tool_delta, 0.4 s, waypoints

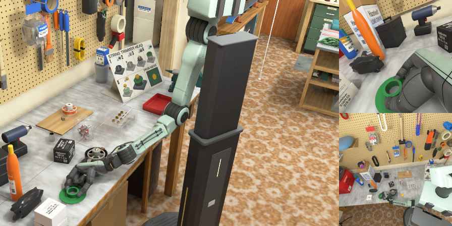R -289 1106 1202, -38 57 -73, -88 0 47, 27, tips 20 24 149, 19 86 150, 8 54 76, -14 52 67. Base. Camera 1128, 5 50 86, 100 -10 0

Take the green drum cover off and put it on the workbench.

R495500502500500500503t500498500i500502500m500500500r500500500 B500500500
